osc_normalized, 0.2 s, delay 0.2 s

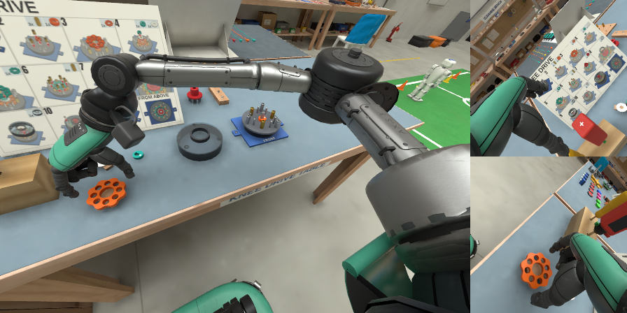R 458 89 845, 0 0 -100, -11 99 0, 55, tips 15 -1 124, 15 95 125, 6 43 74, -10 41 66, -22 39 59. L 530 256 1114, 17 -6 -98, -92 34 -18, 96, tips 15 12 123, 21 -106 124, 4 -106 125, -13 -107 122, -28 -104 102. Base. Head -26 35. Camera 195 -39 1167, 55 -36 -75, -42 -90 12

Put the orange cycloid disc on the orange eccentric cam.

[0.001, 0.000, -0.037, 0.000, 0.000, 0.000, -0.16, 0.000, 0.000, 0.000, 0.000, 0.000, 0.000, 0.000, 0.000, 0.000, 0.000, 0.000, 0.000, 0.000, 0.000, 0.000, 0.000, 0.000, 0.000, 0.000, 0.000, 0.000, -1.00, 0.000, 0.000, 0.000, 0.000, 0.000, 0.000, 0.000, 0.000, 0.000, 0.000, 0.000, 0.000, 0.000, 0.000, 0.000, 0.000, 0.000, 0.000, 0.000, 0.000]
